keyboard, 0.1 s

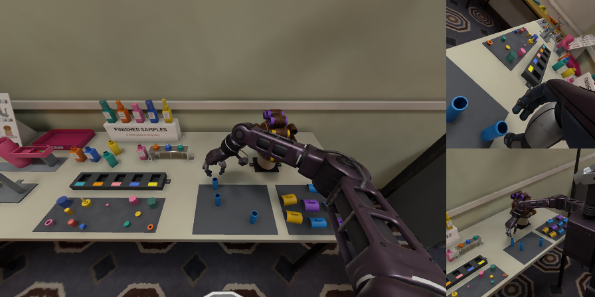R -30 474 389, 1 100 2, -100 1 -1, 26, tips 13 20 104, 20 59 105, 5 59 105, -8 34 55, -18 33 50. Base. Head 0 42. Camera 1337, 0 67 74, 100 0 0

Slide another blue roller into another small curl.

> a1 f4 x1
